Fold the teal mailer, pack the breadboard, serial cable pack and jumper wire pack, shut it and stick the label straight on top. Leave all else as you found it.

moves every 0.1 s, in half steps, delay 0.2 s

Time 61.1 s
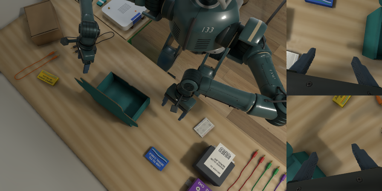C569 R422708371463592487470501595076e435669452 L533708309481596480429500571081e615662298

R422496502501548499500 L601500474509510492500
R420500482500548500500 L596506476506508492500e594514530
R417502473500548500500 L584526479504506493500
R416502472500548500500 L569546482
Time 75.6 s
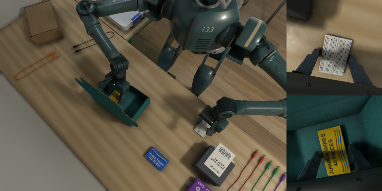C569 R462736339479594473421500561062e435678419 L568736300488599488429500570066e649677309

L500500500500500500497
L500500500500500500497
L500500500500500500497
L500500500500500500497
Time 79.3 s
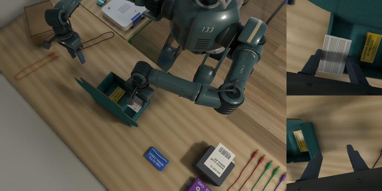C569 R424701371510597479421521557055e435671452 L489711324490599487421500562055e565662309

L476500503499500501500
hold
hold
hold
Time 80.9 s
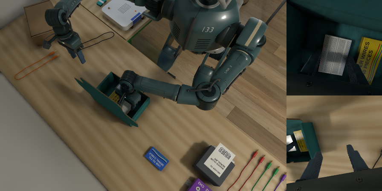C569 R424701371510597479421521557055e435671452 L477736327490598486421500561064e555675315

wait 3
L500498500
L500492500
L500474500
L500452500
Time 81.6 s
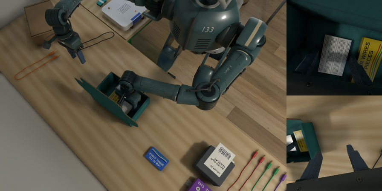C569 R424701371510597479421521557055e435671452 L477735327490598486421500561068e555674315

L500426500
L503410497500500500540
L515412489500500500540
L530428477500500500540
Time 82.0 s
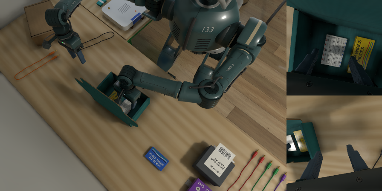C569 R424701371510597479421521557055e435671452 L477720327489598486421500561070e555667315

L555456459
L574480444501502499500
L586492436501504499500e588492451
L588494436
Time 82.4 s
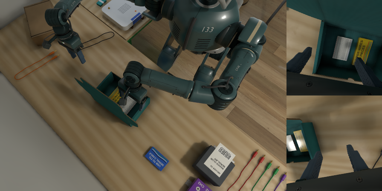C569 R424701371510597479421521557055e435671452 L489709319489598486421500561106e567661308

R500500500 L588492436
L587492435500502500500
L587494435
L583494436500502497500
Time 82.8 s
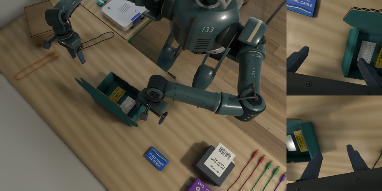C569 R424701371510597479421521557055e435671452 L508707305488598486422499563110e588661299

L562494431500504497500
L535496423
L497498415500502500500
L466498411
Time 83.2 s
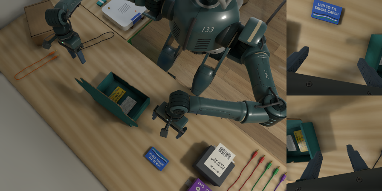C569 R424701371510597479421521557055e435671452 L522706289489598487424500565110e602663297

L447502420499502499500
L446510436
L459528456499502501500
L477546472
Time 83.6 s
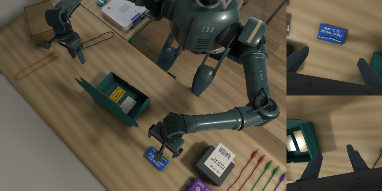C569 R424701371510597479421521558055e435671452 L513707272489599488425500566110e590664298

L492552477
L502542482
L506524489
hold
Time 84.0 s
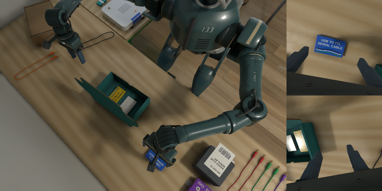C569 R424701371510597479421521557055e435671452 L511717267489599487425500566110e587669298

hold
hold
L500516500
L503536497
L504558496500502500500
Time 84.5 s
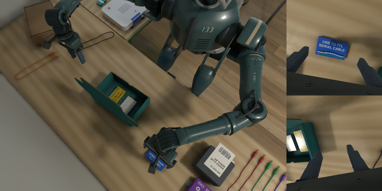C569 R424701371510597479421521557055e435671452 L511718266488598487425500566110e588670298

L506566495
L504560496
L502544496
L499528499
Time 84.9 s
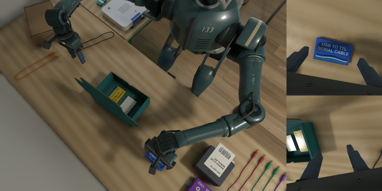C569 R424701371510597479421521557055e435671452 L512731265488598487426500567110e589676298

L500516500
L500506500
hold
hold
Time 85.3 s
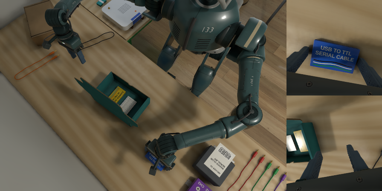C569 R424701371510597479421521557055e435671452 L512736265488598487426500567110e589678298

L500500500500500500497
hold
L500500500500500500497
L500500500500500500497
hold
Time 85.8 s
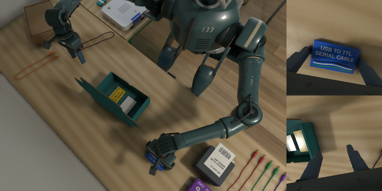C569 R424701371510597479421521557055e435671452 L512736265488598487426500567107e589678298

L500500500500500500497
hold
L500500500500500500497
hold
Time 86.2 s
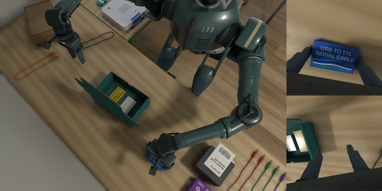C569 R424701371510597479421521557055e435671452 L512736265488598487426500567101e589678298

L500500500500500500497
hold
L500500500500500500497
hold
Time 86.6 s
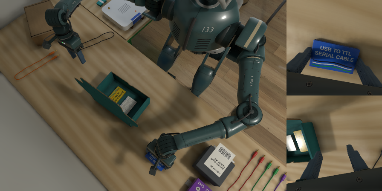C569 R424701371510597479421521557055e435671452 L512736265488598487426500567094e589678298

L500500500500500500497
L500500500500500500497
L500500500500500500497
L500500500500500500497
hold
L500500500500500500497
L500494500
L500482500
L499458499
L499432499e499458501
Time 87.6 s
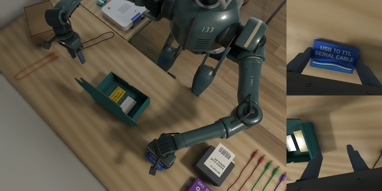C569 R424701371510597479421521557055e435671452 L512735265488598487426500567093e589677298

L498414504e497450503
Re501494501 L494408511e493456504
L499422523
L512440536
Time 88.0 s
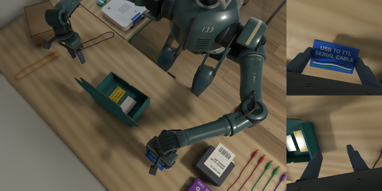C569 R424701371510597479421521557055e435670452 L511718266488598487426500567093e588668298

L529466552501498499500
L543486569
L547498582500496500500
L540500586
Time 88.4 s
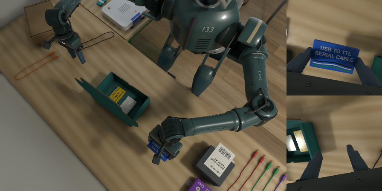C569 R424701371510597479421521557055e435670453 L516709275488598487425500566093e593664298

L516502581501498499500
L478504573501498499500
L445506568501498499500
L426506561501496499500
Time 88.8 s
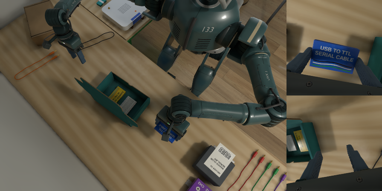C569 R424701371510597479421521557055e435670453 L520709294489598486424500565093e600663297

L416504557
L413504557501498501500e410490527
L413504557
L413504557499498501500
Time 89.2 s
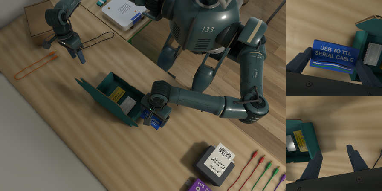C569 R424701371510597479421521557055e435670453 L502710307490599487422500563093e581662301

L415506555
L416504557499498501500
L428502549
L445502535501498501500
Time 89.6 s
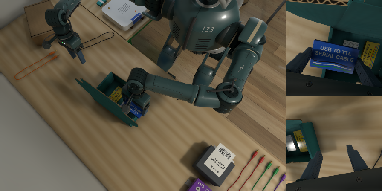C569 R424701371510597479421521557055e435670453 L486711318490599486421501562093e566661308

L468502519
L488500508
L499498501499500501500
hold
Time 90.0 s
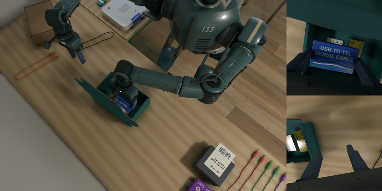C569 R424701371510597479421521557055e435670453 L475711325490599487421500561093e554662317

L500500500
R500500500501504499500 L499510501
R499498499503508494500 L496526504
R499496496505516487500 L490550507
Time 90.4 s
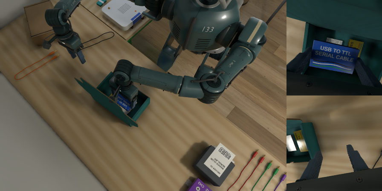C569 R424701371510597479421521558055e435670453 L475711325489598486420500561093e554662317

R500494494506524483500 L485572511
R502492493508530479500 L485576511
R499490493508532479500 L491562508
R499490493508532479500 L496544504
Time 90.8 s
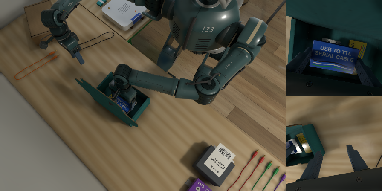C569 R424700370517597481433526569055e435669450 L473724327490599486421500561093e552667318

R500490492508532479500 L499526501
R499490493508530479500 L499514501500500500514
R499490493508530476500
R500492492508532476500 L500500500
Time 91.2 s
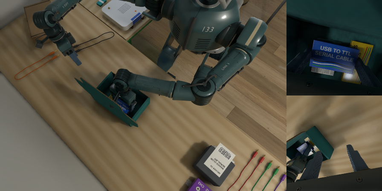C569 R424698368529594481459530586055e434669445 L472733328490598486420500561097e550673319

R500492492508532479500
R500490492508532479500
R497488491508532479500 L500496500
R497488491508530479500 L500484500
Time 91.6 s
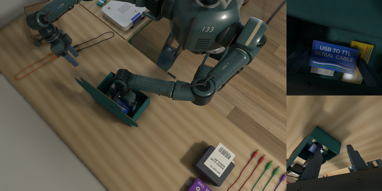C569 R424696367540589478487529595055e434669443 L472733328490598486420500561107e550673319

R499490490508530479500 L500468500
R499490490508532479500 L500444500
R497490491508532479500 L501422499
R497488491506532478500 L507414496504494502497
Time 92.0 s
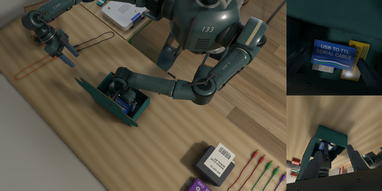C569 R423694365547584474511524596055e434669442 L472728328490598486420500561107e551671319

R498488489506532478500e501494504 L520422492510486502500
R498490489509532478500 L534438484518476502497
R496490490509530478500 L550458478527466502500
R496488487508528479500 L560470474531458504497
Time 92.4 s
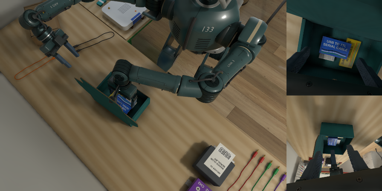C569 R423691363553578466538514591055e434669442 L475710326489599490416496555102e553663318

R495482486505526482500 L560472474532456502500
R495468480503520486500 L560470474532456502497
R491454473502512490500 L560472474532456502500
R493442466499506493500 L555474471531456504497
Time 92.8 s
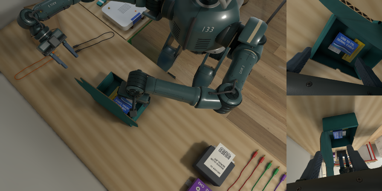C569 R422687359556571458559502581055e434668440 L489702320486598512403483519096e570663306

R491438462497502494500 L544474467531458504500
R494446462497500497500 L534476466534458504497
R501464463497500497500 L525482460534456504500
R510484469 L521482458531456504497
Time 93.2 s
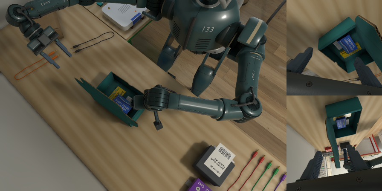C569 R420675352558568456561500579055e434664431 L499696314477594527403480487090e582665300

R515502478 L517480460531458504500
R513510488 L517480460531458504497
L518482458531456504500
L517482457531456504497
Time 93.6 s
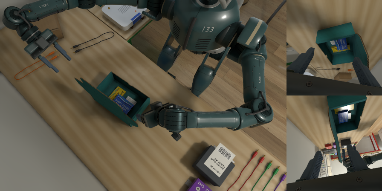C569 R422673346559567455561500579055e436661424 L503692305463584539414485452084e592669297

L514484454531456507500
L499486449527456511500
L479494440521454513500
L458500435515454516500e508512500
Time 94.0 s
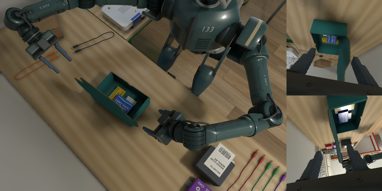C569 R422673346559567455561500579055e435662425 L506688294443571541439497421081e604674296

L446508433511454517500e496512498
L439518447508462514500e480514499
L433534472504476510497
L437542494503488506500
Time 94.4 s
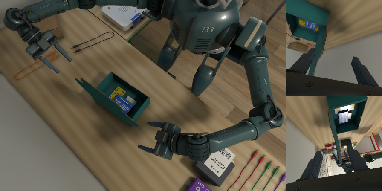C569 R422673346559567455561500579055e435662425 L496690280424560526468501405081e603677296

L450534505501496501497
L470522506500498500500
L487510504499500501497
hold
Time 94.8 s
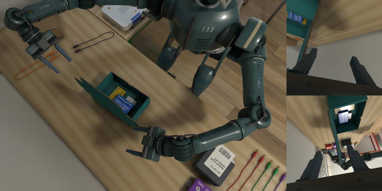C569 R422673346559567455561500579055e435662425 L485697280421558523474502404074e595680296

L500498500500500500497
hold
L500500500500500500497
hold
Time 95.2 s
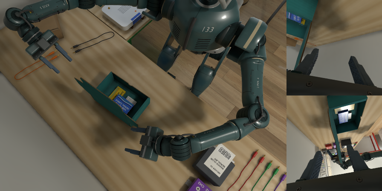C569 R422673346559567455561500579055e435662425 L484697280421557522474501404068e595680296

R501502499500500500495 L500500500500500500495
R507510493
R517520486
R533538474
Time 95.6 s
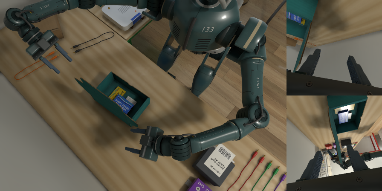C569 R423674346559567455561500579050e435662425 L484697280421557522474501404061e595680296

R548554463500500500480
R552560459e496520507
R551558461
R541546467
